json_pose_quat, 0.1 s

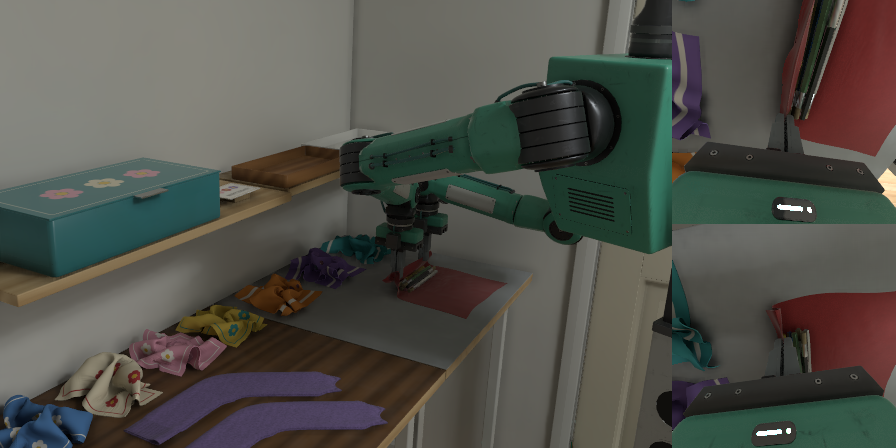R 684 -175 45, -1 -1 -100, -94 -34 1, 2. L 634 -23 45, 0 0 -100, -94 -34 0, 2. Base. Camera -526 1200 689, 72 -63 -30, -65 -76 3
{"right": {"position": [0.684, -0.175, 0.045], "rotation": [0.006, 0.820, -0.573, -0.003], "gripper": 0.002}, "left": {"position": [0.634, -0.023, 0.045], "rotation": [0.000, -0.817, 0.576, 0.002], "gripper": 0.002}, "base": [0.000, 0.000, 0.000]}

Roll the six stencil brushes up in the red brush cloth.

{"right": {"position": [0.680, -0.178, 0.047], "rotation": [0.007, 0.820, -0.573, -0.002], "gripper": 0.000}, "left": {"position": [0.629, -0.025, 0.046], "rotation": [0.000, -0.817, 0.576, 0.003], "gripper": 0.000}}
